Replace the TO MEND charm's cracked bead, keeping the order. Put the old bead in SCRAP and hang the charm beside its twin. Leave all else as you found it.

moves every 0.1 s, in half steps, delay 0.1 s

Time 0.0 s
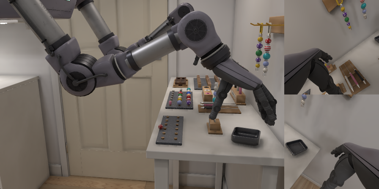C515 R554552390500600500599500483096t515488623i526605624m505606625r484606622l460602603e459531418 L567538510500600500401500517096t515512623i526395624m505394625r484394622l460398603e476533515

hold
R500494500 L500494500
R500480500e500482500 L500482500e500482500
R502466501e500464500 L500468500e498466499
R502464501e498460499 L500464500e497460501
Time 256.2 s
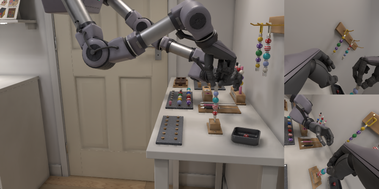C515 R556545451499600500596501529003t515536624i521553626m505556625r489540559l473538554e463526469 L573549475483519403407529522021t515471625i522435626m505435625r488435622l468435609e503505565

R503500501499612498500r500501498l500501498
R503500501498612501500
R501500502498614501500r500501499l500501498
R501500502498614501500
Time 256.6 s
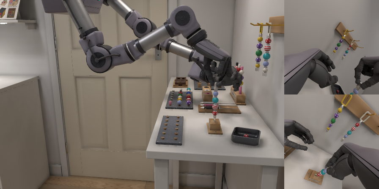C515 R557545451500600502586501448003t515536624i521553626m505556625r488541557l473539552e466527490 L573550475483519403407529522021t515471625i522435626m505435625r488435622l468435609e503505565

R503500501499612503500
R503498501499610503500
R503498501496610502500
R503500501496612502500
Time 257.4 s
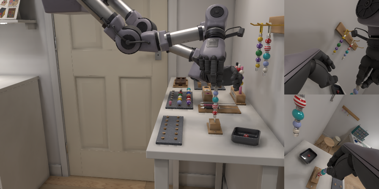C515 R557545451501600500469500405005t514535625i521554626m505556626r488543556l472540551e487514495 L574549475483519403407530522021t515471625i522435626m505435625r488435622l468435609e503505565

R499502503500404500500i500501500m500501500
R497500499498390501500t500499500i500501500m500501500
R497500499500392500500t500496500i500504500m500504500
R497500499500390500500t500494499i501508499m500507499r500499504l500499503
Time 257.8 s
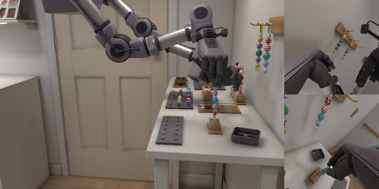C515 R557545451500600501536501407008t515534625i521555626m505558626r488542556l472540551e473524496 L573550475483519403407529522021t515471625i522435626m505435625r488435622l468435609e503505565

R500500500499388498500t500496500m500504500r500499505l500499504
R500498500499388498500t500499500r500499505l500499505
R500498500502390499500t500502500i500501500r500499506l500499505
R499498498502390499500l500499504
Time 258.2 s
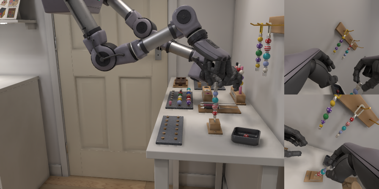C515 R557545451499600500592500462018t515530624i522563625m505563626r489540562l473539556e464528483 L573550475483519403407529522021t515471625i522435626m505435625r488435622l468435609e503505565

R499498498502388499500l500499503
R499498498503388501500r500500501
R499500498503388501500
R499498498503388501500
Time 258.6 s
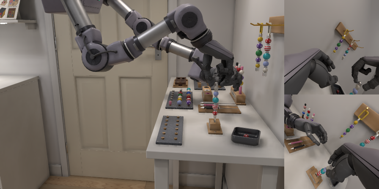C515 R556545451499600499591501542016t515531624i522562625m505563626r489540565l473537559e465522462 L573550475483519403407529522021t515471625i522435626m505435625r488435622l468435609e503506565

R499498498503392501500t500502500i500498500m500497500
R502498499503390501500t500504500i500496500m500494500
R502498499503404501500t500504500i500495500
R501496502503444501500t500504500i500495500m500494500
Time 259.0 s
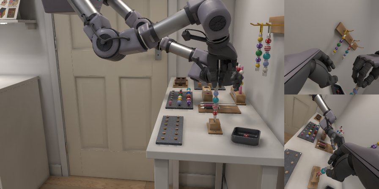C515 R556545450500600499525501597009t515535624i521559625m505558626r489540566l473537559e481510458 L573549475483519403407529522021t515471625i522435626m505435625r488435622l468435609e503506565

R499498503501482502500t500504500i500495500m500494500
Rt500499500i500498500m500494500
R500500500500500500500t501504498i500498499m500499498
Rt501510497i500497499m500498498r500501498l500501498
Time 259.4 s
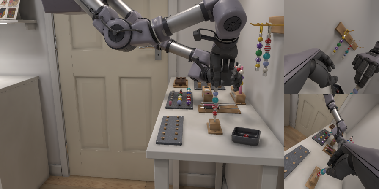C515 R556545451499600500517500598006t515534625i521556626m505553626r489540566l473537559e484508458 L573550475483519403407529522021t515471625i522435626m505435625r488435622l468435609e503505565

Rm500499498r500500497l500500497
Ri500496499m500497499r500500497
Rt500507498i500495498m500496498r500500497l500500498
Rr500500497l500500498
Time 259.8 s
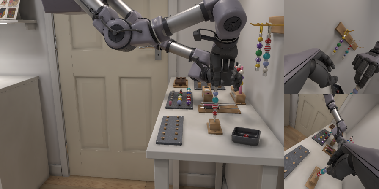C515 R556545451500600500517500598004t515537624i521557626m505555626r489540562l473537557e484508458 L573549475483519403407529522021t515471625i522435626m505435625r488435622l468435609e503505565

R499500498500518500500r500500497l500500498
R502500499500560500500t501508497r500501497l500500498
R498502501500596500500r500501497l500501498
R497502504500610500500t502509497i500495498l500501498
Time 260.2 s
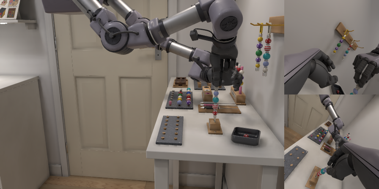C515 R557545450499600500545501590004t514536624i521556625m505555625r488541559l473538554e474515457 L573549475483519403407529522021t515471625i522435626m505435625r488435622l468435609e503505565

R499500503499614498500t502511497i500494498m500495498r500501498l500501498
R502498504499614498500
R502500504501612497500r500501499l500501499
R501500502499614498500t502510497r500501499l500501499
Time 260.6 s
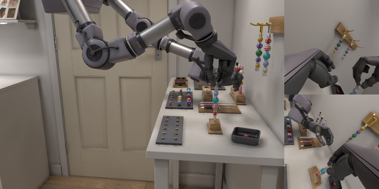C515 R556545451499600500596501527004t514537624i521556625m505555626r488542556l473539552e463526469 L573549475483519403407529522021t515471625i522435626m505435625r488435622l468435609e503505565

R501500502497612499500
R503500501498614501500
R503500501498612501500
R503498501498614501500
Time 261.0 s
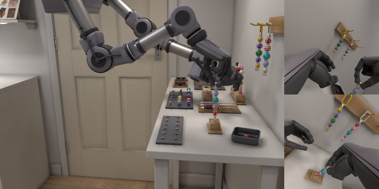C515 R557545451500600501585501447004t514537624i521556625m505555626r488543555l472540551e466527490 L573550475483519403407529522021t515471625i522435626m505435625r488435622l468435609e503505565

R502500504498614501500
R503500501498612501500
R503498501498614501500
R503498501499612503500
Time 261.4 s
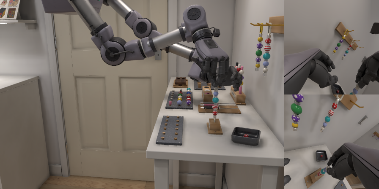C515 R557545451501600501517501402003t514537624i521556625m505554625r488543555l472540551e479519497 L573550475483519403407529522021t515471625i522435626m505435625r488435622l468435609e503505565

R502498499497592504500t502506498i500497499m500497498
R499498498497542504500t500501500i500499500m500499500
R498498501498486501500t500499500i500501500m500501500
R498500501500434500500
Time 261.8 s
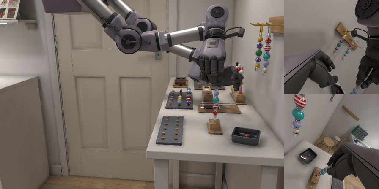C515 R557545451500600500470500405005t514536624i521557626m505555626r488543555l472540551e486514496 L574549475483519403407530522021t515471625i522435626m505435625r488435622l468435609e503505565

R499502503501404502500t501500500i500501500m500501500
R498500501501392502500t500499500i500501500m500501500
R498500501500388500500t500496500i500504500m500505500
R497500499499388498500t500495500
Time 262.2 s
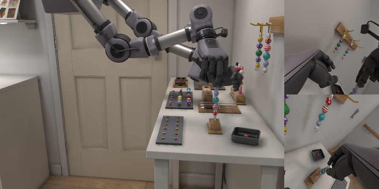C515 R557545451499600501538501407008t514534624i521559626m505557626r488543555l472540551e472524496 L573549475483519403407529522021t515471625i522435626m505435625r488435622l468435609e503505565

R497500499500390500500t500497500m500504500r500499502l500499502
R500498500502392499500t501500500m500503500r500499505l500499504
R500498500502388499500r500499505l500499504
R497500499502388499500r500499505l500499505
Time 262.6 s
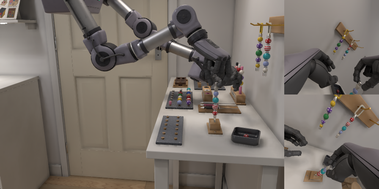C515 R557545451500600500593500464016t515531624i522562626m505562626r488542559l473539554e463528482 L573549475483519403407529522021t515471625i522435626m505435625r488435622l468435609e503505565

R499500498503388501500r500499505l500499504
R502500499503390501500r500499505l500499503
R499500498503390501500l500500502
R499498498503390501500l500500501
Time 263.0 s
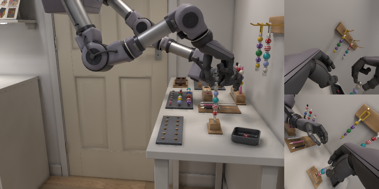C515 R556545451500600499590501544015t515532624i522562626m505562626r489540565l473538559e466522462 L573550475483519403407529522021t515471625i522435626m505435625r488435622l468435609e503505565

R499498498503392501500t500503500i500496500m500497500
R501498497503392501500t500505500i499494500m500494500
R501498497503406501500i499494500
R500496500501446502500t500504500i499494500m500494500
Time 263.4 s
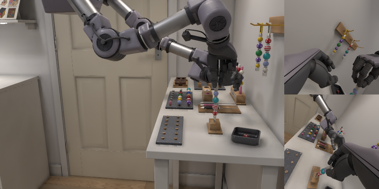C515 R556545450501600499532500595008t515535624i521558626m505558626r489540566l473538559e481510457 L573550475483519403407529522021t515471625i522435626m505435625r488435622l468435609e503506565

R499498503t500499500i500498500m500494500
R498500501501498502500t500502499i500497499m500499499
R500500500t501507498i500496498m500499498r500500499
Rt501511497i500495498m500498498r500500497l500500497
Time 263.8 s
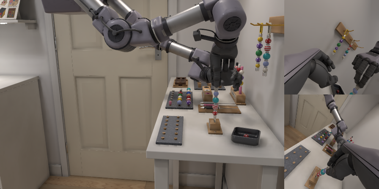C515 R556545451500600500517500599006t515534625i521555626m505555626r489540566l473538559e484508458 L573550475483519403407529522021t515471625i522435626m505435625r488435622l468435609e503505565

hold
Rr500500497
Rm500496498r500500497l500500498
R500500500500506500500l500500498
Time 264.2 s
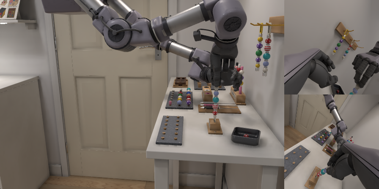C515 R556545451500600500517500598004t515536624i521555626m505555625r489540562l473538556e484508458 L573549475483519403407529522021t515471625i522435626m505435625r488435622l468435609e503505565

R500500500498542501500r500500497l500500498
R499502498498584501500t500509497i500495498l500501498
R496502502500608500500t501510497i500494498r500501497l500501498
R499500503501614497500t502511496m500495498l500501498
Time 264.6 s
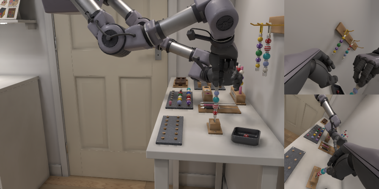C515 R556545450499600499556501583004t514536624i521555625m505556625r489541559l473538554e471517458 L573549475483519403407529522021t515471625i522435626m505435625r488435622l468435609e503505565

R502500504501612497500t503512496r500501498l500501498
R502500504499614498500m500494497r500501498
R501500502499612498500r500501499l500501499
R501500502500614500500
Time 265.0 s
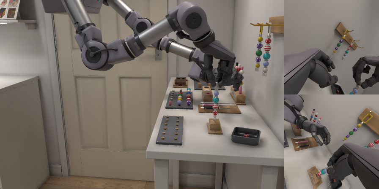C515 R556545451499600500599500515003t514537624i521554625m505557626r488542556l472539551e462527472 L573549475483519403407529522021t515471625i522435626m505435625r488435622l468435609e503505565

R500500500498612501500
R503500501498614501500
R504500503498614501500
R503500501496612502500t504510497i500499499m500491496
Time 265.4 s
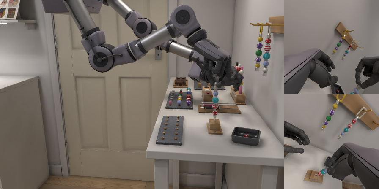C515 R557545451500600502577501436002t514537624i521552625m505557626r488542556l472540551e468527492 L573550475483519403407529522021t515471625i522435626m505435625r488435622l468435609e503505565

R503500501496612502500
R503500501498612501500
R503498501499612503500
R500498500499606503500t500508497i500497499
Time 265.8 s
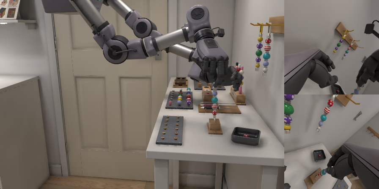C515 R557545451501600501506501400000t517539624i521552624m505557626r488542556l472540551e482518497 L573550475483519403407529522021t515471625i522435626m505435625r488435622l468435609e503505565

R498498501498572501500
R496498502498530501500
Rm500494497
hold
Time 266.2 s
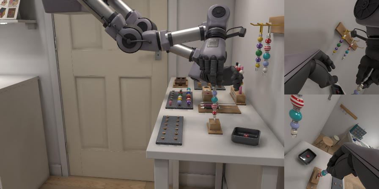C515 R557545451501600499464499407000t517540623i521551624m505556625r488542556l472540551e488512495 L573549475483519403407529522021t515471625i522435626m505435625r488435622l468435609e503505565

hold
hold
Rt498502499i500502500m500498498r500500501l500500501
Rt498492501i501512502m500507500r500499505l500499504
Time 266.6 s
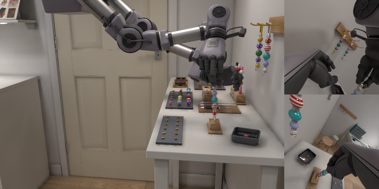C515 R557545451500600499464499407000t517540623i521552624m505557625r488542556l472540551e489512495 L573549475483519403407529522021t515471625i522435626m505435625r488435622l468435609e503505565

Rt498484501i502518502m500513500r500498508l501497506
Rt498483501i502517501m500514500r500500506l501498506
Rm500509500r500499505l500499505
Rt500496500m500503500
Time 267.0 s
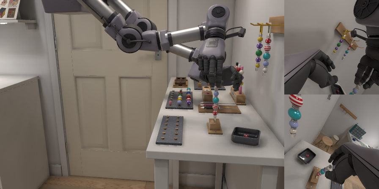C515 R557545451500600500464500407033t515523624i523571625m505571625r489541564l473537558e488512495 L573550475483519403407529522021t515471625i522435626m505435625r488435622l468435609e503505565

Rt500499500i500501500
R500500500502500499500
R497486499501502488500
R495470498502502477500
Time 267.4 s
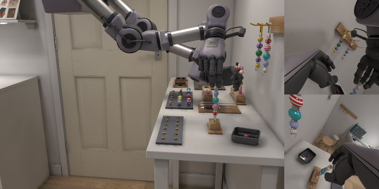C515 R557544451503600500464501407034t515522624i523572625m505571625r489540566l473537560e487513495 L573549475483519403407529522021t515471625i522435626m505435625r488435622l468435609e503505565

R490474498507496470500
R489488497509488469500
R488494495509482469500
R488494495508480471500
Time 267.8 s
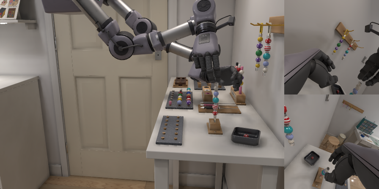C515 R556540450526596507472514405034t515522624i523572625m505571625r489540566l473537560e478520496 L573550475483519403407529522021t515471625i522435626m505435625r488435622l468435609e503505565

R487496493506478472500
R487498493504476473500
R485500492501474475500
R485500492499472476500
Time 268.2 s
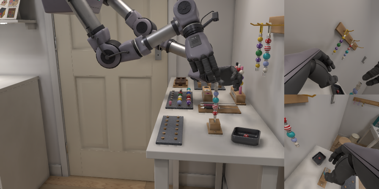C515 R553539449542589515493520402034t515522624i523572625m505571625r489540566l473537560e466527494 L573550475483519403407529522021t515471625i522435626m505435625r488435622l468435609e503505565

R485500492497470477500
R485500492494470479500
R487500493492470480500
R486500494491470482500
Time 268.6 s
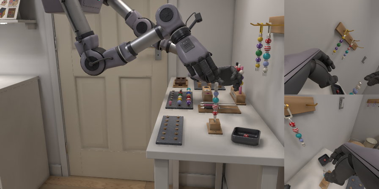C515 R551539448552582522518515403034t515522624i523572625m505571625r489540566l473537560e453532489 L573550475483519403407529522021t515471625i522435626m505435625r488435622l468435609e503505565

R485500492489470483500
R486502491489468483500
R486502491488468486500
R485502492486468487500
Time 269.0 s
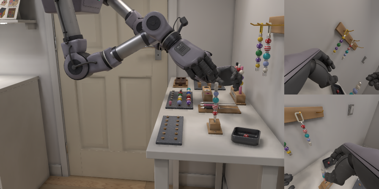C515 R548539447555578528541503409034t515522624i523572625m505571625r489540566l473537560e440535481 L573550475483519403407529522021t515471625i522435626m505435625r488435622l468435609e503505565

R485500492486468487500
R485502492486468487500
R484502490486468487500
R485504492486470487500
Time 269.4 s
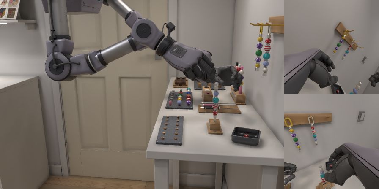C515 R545539445555576533561489422034t515522624i523572625m505571625r489540566l473537560e427533468 L573549475483519403407529522021t515471625i522435626m505435625r488435622l468435609e503505565

R485504492488470486500
R484506490488468486500
R482512491492468484500
R483518493496472479500
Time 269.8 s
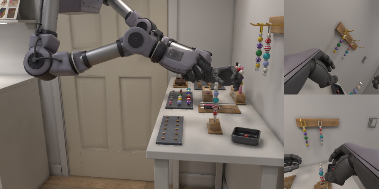C515 R541540444555574539576476439034t515522624i523572625m505571625r489540566l473537560e417527455 L573549475483519403407529522021t515471625i522435626m505435625r488435622l468435609e503505565

R487526497507480474500
R492528502515490472500
R497526504520500474500
R500524504523508475500
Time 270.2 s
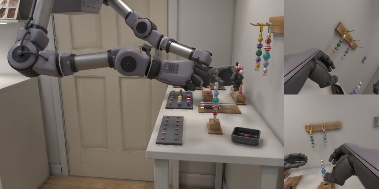C515 R540545444564558550575465444034t515522624i523572625m505571625r489540566l473537560e411524451 L573550475483519403407529522021t515471625i522435626m505435625r488435622l468435609e503505565

R501522506525514474500
R502520508524516476500
R502518508523520479500
R504518507524522481500
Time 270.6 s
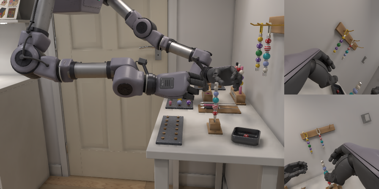C515 R541549446579536549561464429034t515522624i523572625m505571625r489540566l473537560e410528460 L573549475483519403407529522021t515471625i522435626m505435625r488435622l468435609e503505565

R502516508522522482500
R502514508520524483500
R502516508521526485500e508514541
R504516512522526486500e510510537
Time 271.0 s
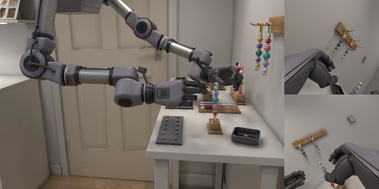C515 R541551447590518539542470415034t515522624i523572625m505571625r489540566l473537560e412532470 L573550475483519403407529522021t515471625i522435626m505435625r488435622l468435609e503505565

R504514507523526488500
R503516510523528488500
R503514510522528491500
R505512511520528492500
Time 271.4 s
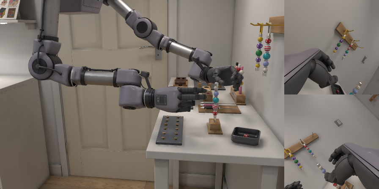C515 R542554448598504521521483404034t515522624i523572625m505571625r489540566l473537560e415534481 L573550475483519403407529522021t515471625i522435626m505435625r488435622l468435609e503505565

R505510509521528494500
R505512511522528495500
R509522513517520498500
R513528516513510503500
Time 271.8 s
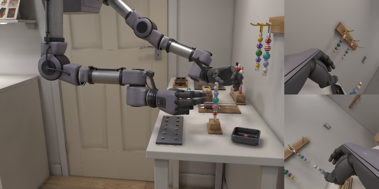C515 R544557450600499502502497400034t515522624i523572625m505571625r489540566l473537560e420535490 L573550475483519403407529522021t515471625i522435626m505435625r488435622l468435609e504505565

R508522512508504503500
R502508504
hold
hold
